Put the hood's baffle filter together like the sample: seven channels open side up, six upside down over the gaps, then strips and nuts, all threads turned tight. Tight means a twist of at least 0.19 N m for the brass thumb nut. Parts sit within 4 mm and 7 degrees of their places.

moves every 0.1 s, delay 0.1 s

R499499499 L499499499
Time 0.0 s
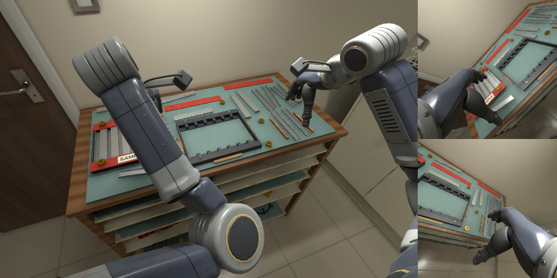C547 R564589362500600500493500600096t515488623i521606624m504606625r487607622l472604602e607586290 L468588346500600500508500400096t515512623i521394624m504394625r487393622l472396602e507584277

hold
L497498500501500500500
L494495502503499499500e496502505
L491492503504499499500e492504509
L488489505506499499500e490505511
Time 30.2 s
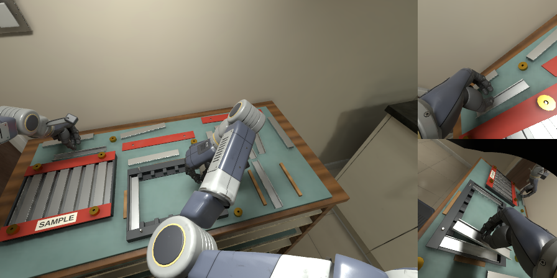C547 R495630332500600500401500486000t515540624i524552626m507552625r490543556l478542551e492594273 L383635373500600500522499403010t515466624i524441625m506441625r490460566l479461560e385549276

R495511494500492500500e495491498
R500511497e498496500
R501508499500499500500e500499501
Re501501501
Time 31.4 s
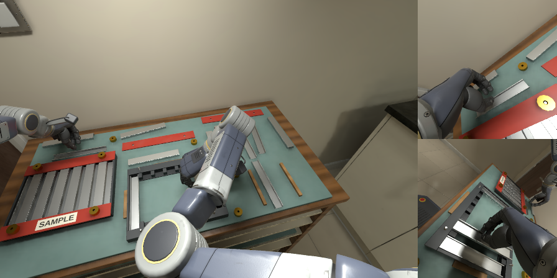C547 R493636330500600500403500475000t515540624i524552626m507552625r490543556l478542551e489589272 L383635373500600500522499403010t515466624i524441625m506441625r490460566l479461560e385549276

L502500499
R499501500499501500500 L503504500501499500500
R498504501499502499500 L504509501501498500500e501509504
R499505501499502499500 L503512500e499515503
R500505499 L501513499e499515503
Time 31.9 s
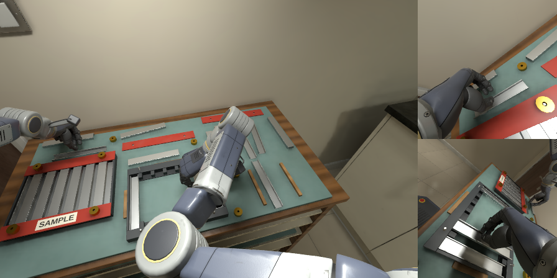C547 R492637331501600499403500477000t515540624i524552626m507552625r490543556l478542551e489589272 L384637373501600500524500403010t515466624i524441625m506441625r490460566l479461560e386550277

R501506499t502511497m499495498 L500511499e500512503
R501507499 L501508499500500501500e501508502
R502508499 L502505499
R502507499 L502503499
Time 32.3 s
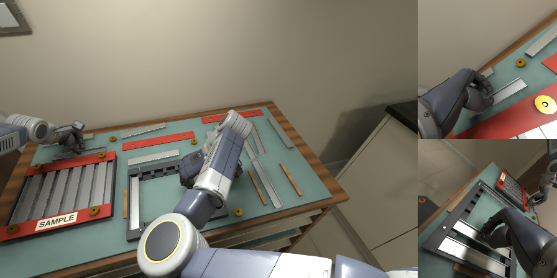C547 R492640331501600498403501478000t515540624i524552626m507552626r490543556l478542551e489590272 L384643373500600500524500403010t515466624i524441625m506441625r490460566l479461560e385555278

R501504499 L501501499
hold
Lt500500501
hold
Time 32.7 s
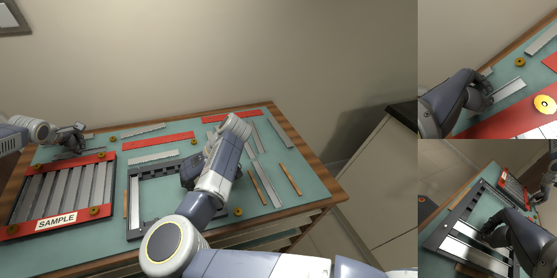C547 R492642331501600498403501478000t515540624i524552626m506553626r490543556l478542551e489591272 L384643374500600500524500403010t515466624i524441625m506441625r490460566l479461560e385556278

Rt501508497i499496498m500496498 Lt500497500i500505500m500504500
Rt500503499i500499499m500499499 Lt500494500
Rt500499500i500501500m500501500 Li499506500m500505500
Rt500498500i500502500m500502500 Lt500494500i499506500m500505500
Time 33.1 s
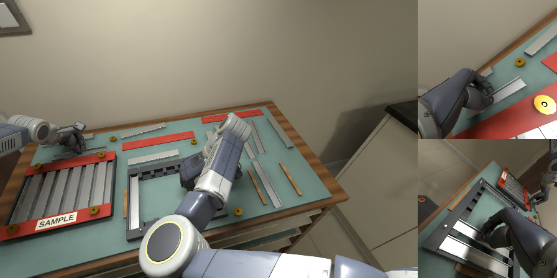C547 R492642331501600498403501478000t515539624i524553625m507553626r490543556l478542551e489591272 L384643374500600500524500403003t515463625i524445626m506445625r490460566l479461560e385556278

Rt500497500i500503500m500503500 Lt501497499i500502499m500501500
Rt500496500i500504500m500504500 Lt501493497i499503498m500502498r500499499l500500499
Rt500497500i500505500m500505500r500498504l501498502 Lt501488496i499504498m499504498r500500497l501500497
Rl500499503 Lt501487496i499505498m499504498
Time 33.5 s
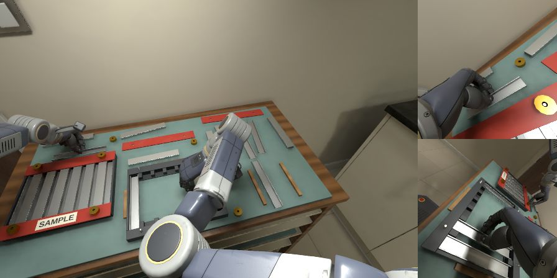C547 R492642331501600498403501478007t515535625i524557625m507557626r490543556l478542551e489591272 L384643374500600500524500403000t515461624i524447625m506447625r490460565l478461559e385556278

Rm500501500r500498507l500498506 Li499506498r500500497l501499497
Rr500500504 Lt501489496m500505498r500500497l501499497
R501499500r500500504l500500503 Lr500500497
R501495499l501500502 Lr500500497l500500498
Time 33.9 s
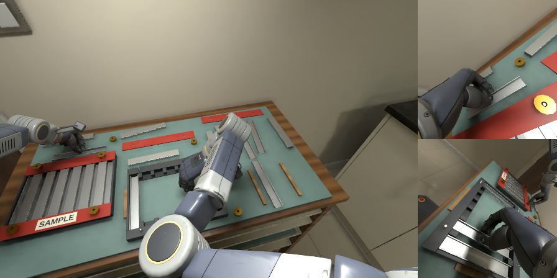C547 R492642331501600498403501478010t515534624i524559625m507559626r490541563l478539557e489591272 L384643374500600500524500403000t515460624i524447625m506447625r490460561l479460555e385556278

R501489499r500500502
R502481501500502500500e496488503 Lr500499497l500500498
R504477503500506500500r500499501l500500501e494479505
R508481507500512500500r500499501e494476506 L501496498
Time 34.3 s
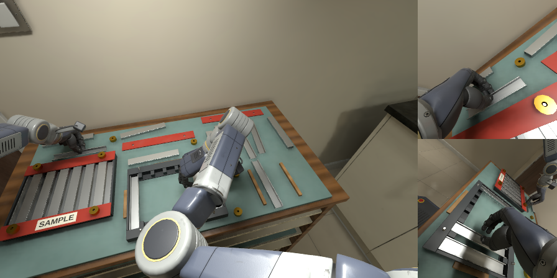C547 R492636331501600498402501480010t515534624i524559625m507559626r490541565l479539559e488589273 L384643374500600500524500403000t515460624i524447625m506447625r491460558l479460553e385556278

R513488511500519500500e497482506 L501490498r499499499l500499499
R519494516500526500500e499490505 L503479497500501500500
R523498519501532500500e500493504 L508472495500504500500
R525499521501536500500e499494502 L517473489500510500500r500498499l500499499
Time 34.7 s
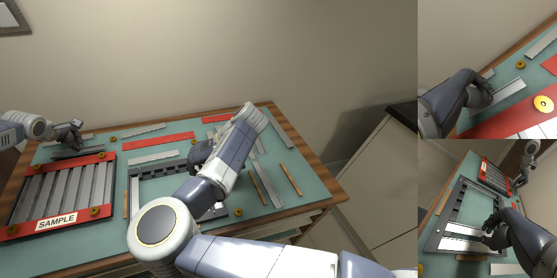C547 R499632337500600498401501513010t515534624i524559625m507559626r490540566l478539559e487581274 L385638373500600500523500403000t515460624i524448625m506447625r490459557l479459552e385553277

R525499521501537500500e499496500 L527480482500515500500
R524499522501537500500e500502498 L538490475500522500500
R524499522501537500500e499502496 L547496471500527500500
R524500522500537499500e498499496 L552499468500530499500
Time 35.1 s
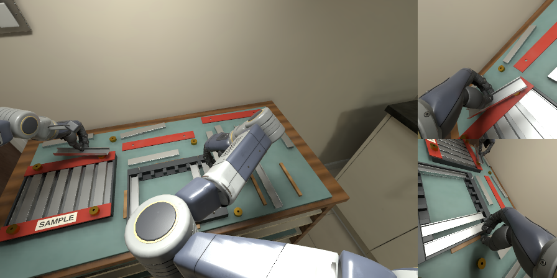C547 R509631347499600499423500564010t515534624i524559625m507559626r490540566l478539559e486580275 L398631364499600500496500400000t515460624i524448625m506447625r490457556l478458551e382548269

R524500522500537499500e498496497 L553499466500531499500
R524499523501537499500e498494498 L554499466500532499500
R524499522501537499500e498495498 L555499466500532499500
R524500522501537499500e499496500 L555499466500532499500
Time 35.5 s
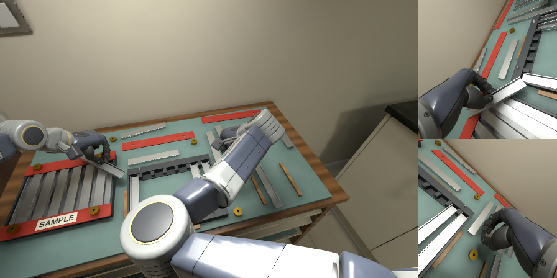C547 R520631357499600499469501595010t515534624i524559625m507559626r490540566l478539560e486578274 L420631350500600500451500413000t515460624i524448625m506447625r490457556l478458551e377553261

R524500523501537499500e501496504 L554499466500532500500
R524500523500537499500e503496509 L554500466499531500500
R524499523500536499500 L553500467499531499500
R524499523501537499500 L547499470500528499500e504512515
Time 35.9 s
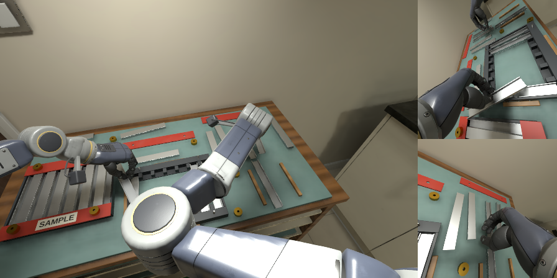C547 R530632367499600499525501597010t515534624i524559625m507559626r490540566l478539560e486576276 L443631335500600500416500445000t515460624i524448625m506447625r490457556l478458551e377559261

R524499523501537499500 L539500475500523500500e506506517
R524500522500537500500 L527505482499516500500
R525500522500538500500 L518509488499509500500
R525500522501538500500 L509511494500504500500
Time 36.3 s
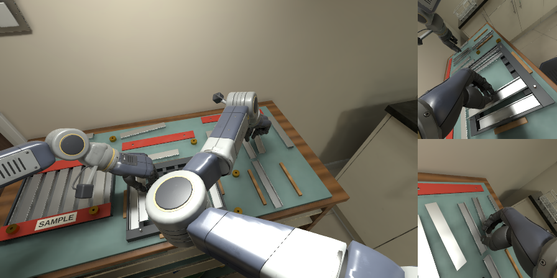C547 R540631378499600499572501569010t515534624i524559625m507559626r490540566l478539560e491578285 L458632325500600500404500473000t515460624i524448625m506447625r490457556l478458551e379563267

R524500521501536500500 L503510498
R521501518500532500500e538494540 L501506499
R517503515500527500500e539492536
R512506511501518500500e532496525
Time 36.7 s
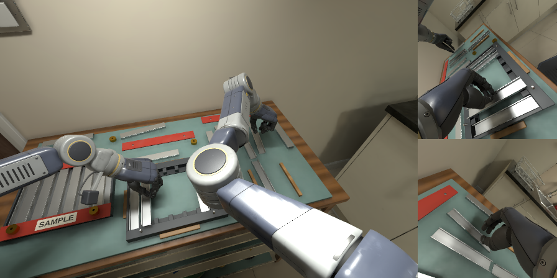C547 R550632386500600499597500525010t515534624i524559625m507559626r490540566l478539560e506580300 L459636324500600500403500475000t515460624i524448625m506447625r490457556l478458551e380566268

R508509505501511500500e522499515
R503506501
hold
L500499499
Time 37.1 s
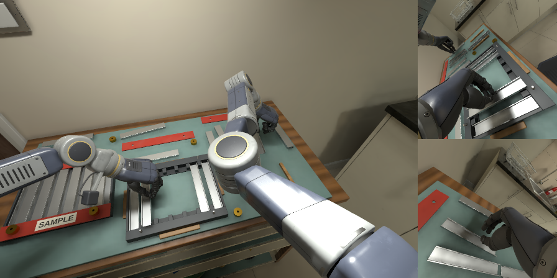C547 R553635389500600500599500510010t515534624i524559625m507559626r490540566l478539560e515579307 L459636324500600500403500475000t515460624i524448625m506447625r490457556l478458551e379566268

hold
hold
hold
R501505499 L501502502501499501500
R501510499 L502504504502498502500m499505497
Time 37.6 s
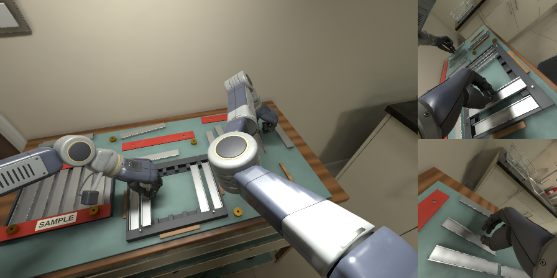C547 R553635389500600500599500511010t515534624i524559625m507559626r490540566l478539560e515579307 L459636324500600500403500475000t515460624i524448625m506447625r490457556l478458551e379566268

R501513499 L502503502
R501514499 L501502500
R501512499 L501503499
R501509498 L501504499
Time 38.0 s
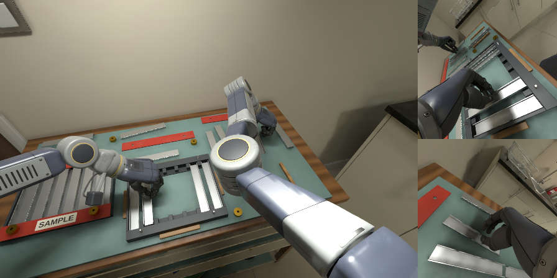C547 R553641389500600500599500511010t515534624i524559625m507559626r490540566l478539560e516581307 L459638326498600502404499473000t514460624i524448625m506447625r490457556l478458551e380566269

R501506498 L501505499
R501503499 L501507499
R501501499 L501507499
L501506499e501502502
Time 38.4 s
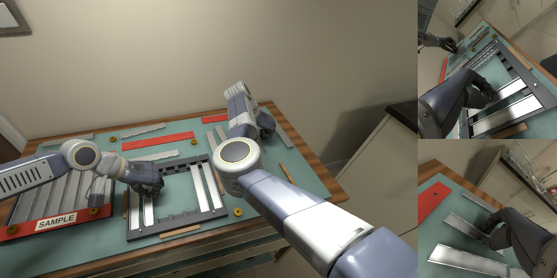C547 R553643389500600500599500511010t515534624i524559625m507559626r490540566l478539560e517583308 L459640326498600502404499473000t514460624i524448625m506447625r490457556l478458551e380568269

Le501498503
L501501500
Rt500501500
L501499499
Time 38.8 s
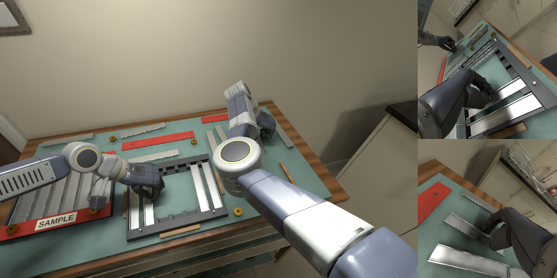C547 R553643390500600500599500511010t515534624i524559625m507559626r490540566l478539560e517583308 L459642326498600502404499474000t514460624i524448625m506447625r490457556l478458551e381567270

Rt500505500i500495500m500495500 Lt501492498i498504499m500504498
Rm500494500 L501499499t500497499i499501499m500501499
Rt501506500i500494500m500494500 Lt500501500i500499500m500499500
Rt500506500i499494500m500498500 Lt500502500i501498500m500498500
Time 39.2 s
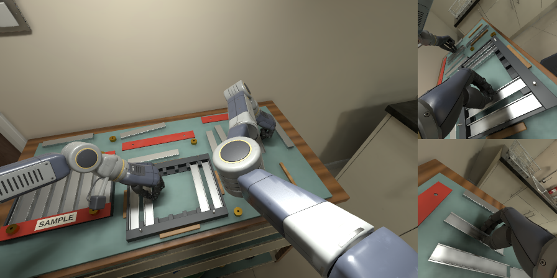C547 R553643390500600500599500511004t515537625i524556626m507555626r490540566l478539560e517583308 L459642326498600502404499474000t514461625i523447626m506447625r490457556l478458551e381567270

Rt501503499i499498499m499497498 Lt500503500i501497500m500497500
Rt501506497i499497498m499496497r500500499l500500499 Lt500503500i500496500m500496500
Rt501511495i499496497m499494496r500500497l501500497 Li500495500r500501502l500501501
Ri499495498 Li500497500r500503503l501502505
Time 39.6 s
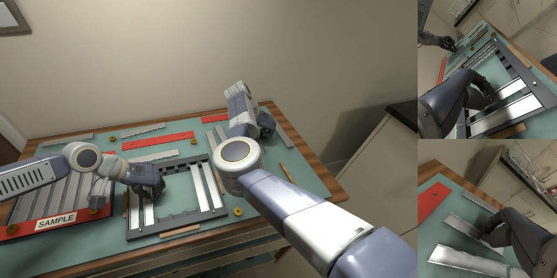C547 R553643390500600500599500511000t515539625i524554626m506553625r490540566l478539559e517583308 L459642326498600502404499473005t514464625i524444625m506443625r490457556l478458551e380567270

Rm500494498r500500497l501501497 L501498499t501501500r500501505l500501504
Rr500500497 L501494499m501499500r500501503l500501502
R501499498r500500497l500500498 L501489499r500500502l501501504
R501495498r500500497l500500498 L498480498r500500502l501501504
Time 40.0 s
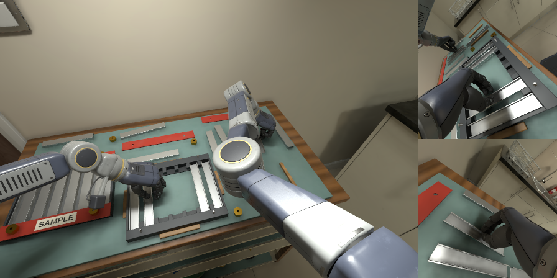C547 R553643389500600500599500511000t515540624i524553625m507553626r490540562l479540556e517583308 L459641326498600502404499473009t515465625i524441625m506442625r490459561l478460555e380567270

R501489498 L495474496r500500502
R500479498500499500500r500501497l500501498 L488476491r500500502
R498472496500496500500e488487495 L481482487499500499500r500500502l500500501e492493478
R492473492500489500500 L476490485r500500502e491498474
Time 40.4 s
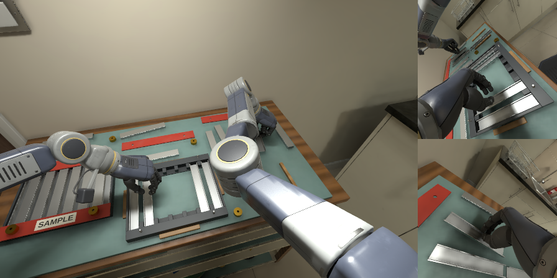C547 R552639389500600500599500511000t515540624i524553625m507553626r490540558l479540553e515581307 L456631324498600502404499473009t515465625i524441625m507441625r490459563l479461559e378563265

R486480488500482500500r499501499l500501498 L476497485499500499500r500500502e492502474
R481489484500474500500 L482500489499500499500e495503482
R477495480500468500500 L490500493499500499500r500501501
R475499478500465500500r500502499 L496499496
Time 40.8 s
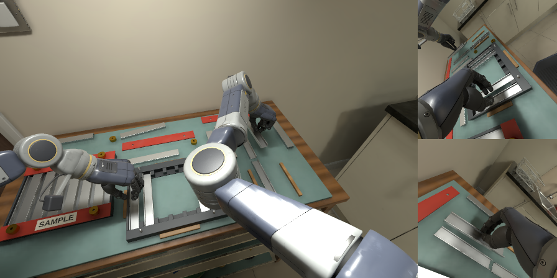C547 R547630385500600500593500537000t515540624i524553625m507553626r490541557l478542551e503579298 L446629319500600500404500473009t515465625i524441625m507441625r490459565l479461559e375562254

R475500477500464500500e472494464
R475500476500463500500e477487469
R474499476500462499500e481483473
R474499477500462499500e486485478
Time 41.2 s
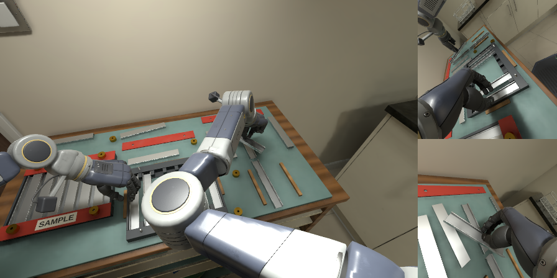C547 R534630375499600500560501580000t515540624i524553625m507553626r490543556l478542551e489577282 L445629318501600500404500473009t515465625i524441625m507441625r490460566l479461559e375563253

R474499477500462500500
R474500477500462500500
R473500477499462500500
R473499477499462500500e498501495
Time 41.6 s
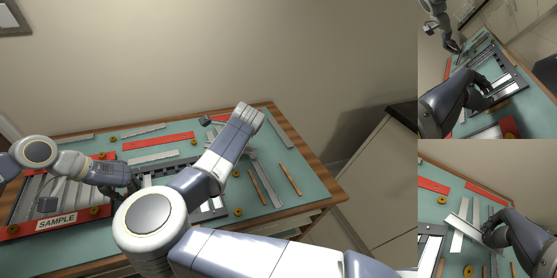C547 R523630366500600500508500600000t515540624i524553625m507553626r490543556l478542551e484572273 L445630318500600500404500473009t515465625i524441625m507441625r490460566l479461559e375563253

R473499478500462500500e499500498
R473500477500462500500e500501500
R473500477500462500500e501502502
R473499477499462501500e502504504
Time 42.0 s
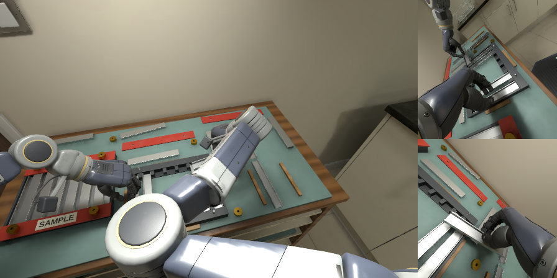C547 R510630356501600500453500588000t515540624i524553625m507553626r490543556l478542551e483572271 L445629318500600500404500473009t515465625i524441625m507441625r490460566l479461559e375563253

R473499477499462501500e503504506
R474500477499462500500e503504506
R474500477500462500500e502503504
R474500477500463500500e502502504
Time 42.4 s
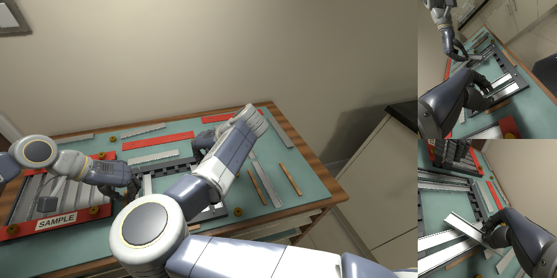C547 R498630347501600500413500549000t515540624i524553625m507553626r490543556l478542551e484574272 L445629318500600500404500473009t515465625i524441625m507441625r490460566l479461559e375563253

R474500478499464500500
R477500480499467500500t500509497
R482500483499472500500
R487505488499481501500
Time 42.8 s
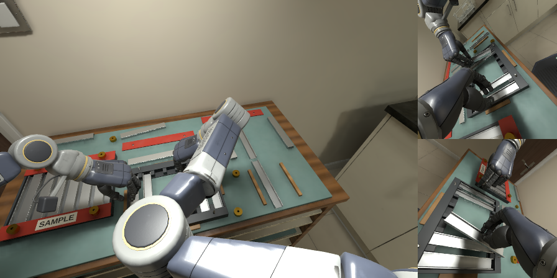C547 R486630338501600501400501496000t515540624i524553625m507553626r490543556l478542551e485576272 L445629318500600500404500473009t515465625i524441625m507441625r490460566l479461559e375563253

R492510492500489501500
R497512495500494500500e501504500
R500511498500498500500
R501506499
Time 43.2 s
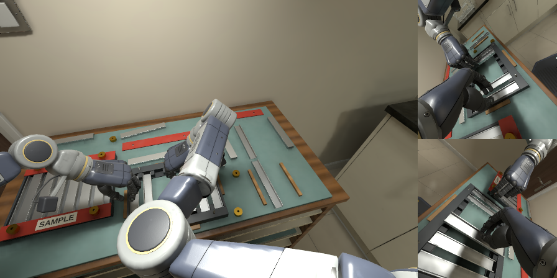C547 R481634334501600500403501475000t515540624i524553625m507552625r490543556l478542551e485579272 L445629318500600500404500473009t515465625i524441625m507441625r490460566l479461559e375563253

hold
hold
R501502500501499499500
R500504501
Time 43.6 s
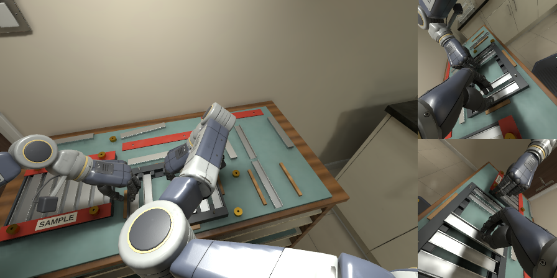C547 R481636334500600501403500475000t515540624i524553625m507552625r490543556l478542551e485579272 L445629318500600500404500473009t515465625i524441625m507441625r490460566l479461559e375563253

R500505500501499499500
R501504500
R501506499
R501508499
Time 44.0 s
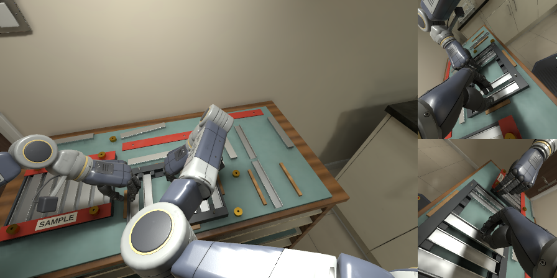C547 R481638335502600502403502474000t515540624i524553625m507552625r490543556l478542551e486581272 L445629318500600500404500473009t515465625i524441625m507441625r490460566l479461559e375563253

R501508499
R501507499
hold
R501501499
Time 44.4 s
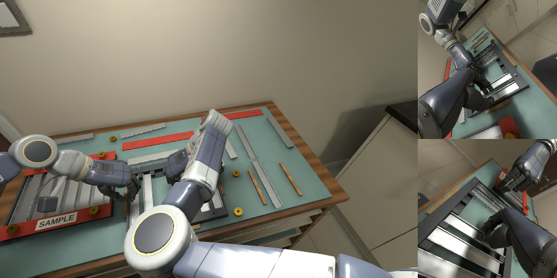C547 R481642334502600502403502474000t515540624i524553625m507552625r490543556l478542551e486583272 L445629318500600500404500473009t515465625i524441625m507441625r490460566l479461559e375563253

hold
hold
Rt500507498i499497499m499496498
Rt500502499i500499499m500499499
Rt500499500i500501500m500501500
